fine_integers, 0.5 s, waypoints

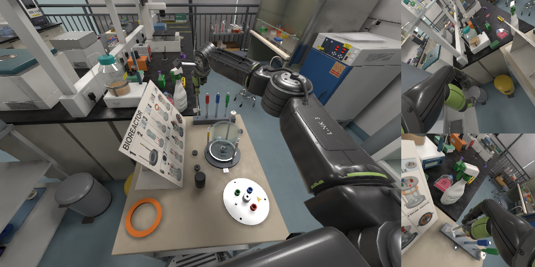R 722 -165 214, -1 0 -100, 100 -4 -1, 0, tips 15 38 124, 24 51 125, 6 51 125, -9 41 59, -21 41 54. L 424 387 425, 0 1 -100, -100 0 0, 32, tips 15 -23 124, 21 -71 125, 4 -70 125, -12 -71 121, -27 -72 109. Base. Head -15 46. Camera 103 -18 582, 67 -18 -72, -26 -97 0
72191,-16462,21393,-22604,-21715,36,0,1505,3840,12402,2355,5138,12534,595,5136,12473,-946,4061,5940,-2120,4056,5382,42424,38730,42489,-22131,22189,120,3195,1494,-2333,12408,2069,-7053,12548,405,-7002,12500,-1224,-7069,12111,-2726,-7246,10893,0,0,0,-2602,8034

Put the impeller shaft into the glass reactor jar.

58003,-14618,33937,-25927,-17732,47,0,1531,4400,12238,2267,4832,12377,608,4854,12343,-957,4082,5925,-2087,3999,5434,42376,38695,42518,-22127,22182,121,3204,1552,-2371,12403,2066,-7057,12546,402,-7006,12496,-1225,-7073,12108,-2733,-7260,10894,-9,-15,-1,-2573,8034
